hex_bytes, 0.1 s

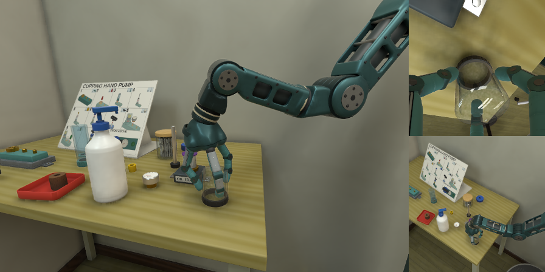R 19 219 405, 19 98 -6, 93 -20 -30, 58, tips 0 -38 152, 33 19 152, -32 19 153. Base. Camera 261, 0 24 97, 100 2 0

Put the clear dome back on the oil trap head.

7FF80B7C7800800800B7F80085C7E27917C17D58687BF7D5800800800
